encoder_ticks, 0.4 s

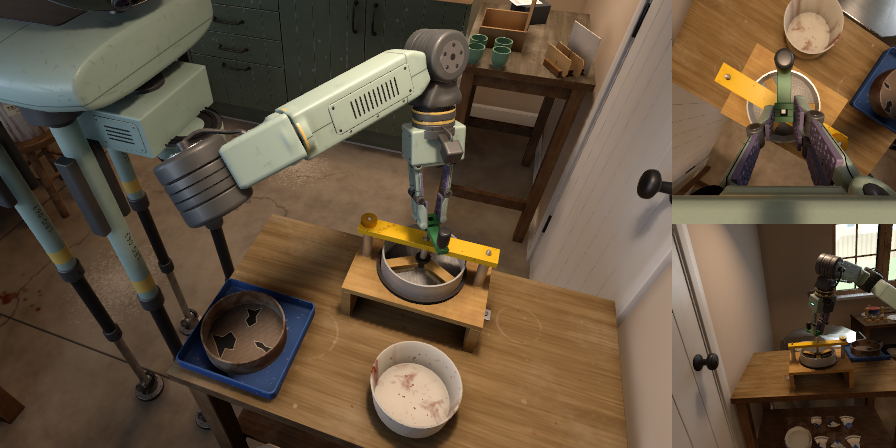R joints 55 122 -72 101 -72 106 110, 695 -24 1027, 16 -28 -95, -87 -50 0, 23. Torso joints 562. Base. Camera 730 -580 1541, -24 66 -71, 94 33 -1
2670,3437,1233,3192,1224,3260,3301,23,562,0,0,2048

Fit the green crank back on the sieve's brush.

2670,3431,1228,3199,1222,3253,3305,15,562,0,0,2048
